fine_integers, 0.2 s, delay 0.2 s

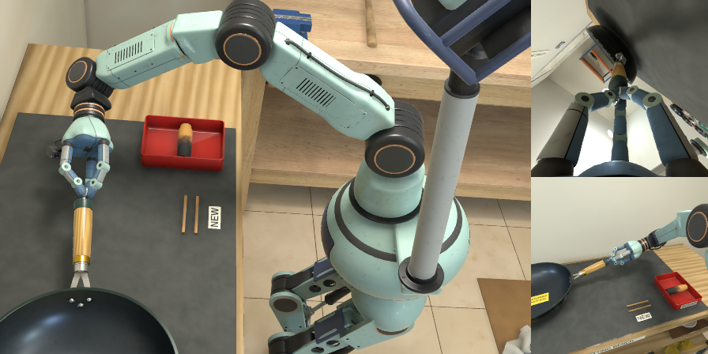R 553 183 136, -15 95 -26, -90 -24 -37, 0, tips 0 -5 145, 5 2 146, -4 4 146. Base. Camera 312 1032 1102, -7 -70 -72, -99 -4 13
55307,18340,13636,-16931,9487,9190,0,0,-502,14471,536,231,14565,-435,411,14564,0,0,0

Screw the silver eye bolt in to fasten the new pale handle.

55303,18350,13918,-13162,16502,14000,803,0,192,13874,-862,-474,13465,764,-497,13465,-1,-10,-2
